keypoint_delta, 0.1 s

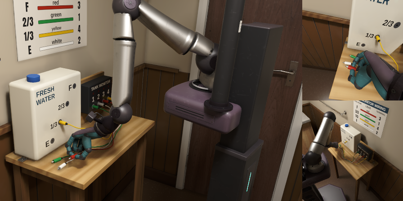R -221 581 918, -26 90 -35, -80 1 60, 0, tips 18 36 105, 20 58 107, 6 44 69, -10 40 61, -21 40 55. Base. Camera 1420, 3 35 94, 100 -8 0

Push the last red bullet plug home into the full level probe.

R513462517482502512488502519t502516491i502483490m500500497r500500498l500500498 B500500500
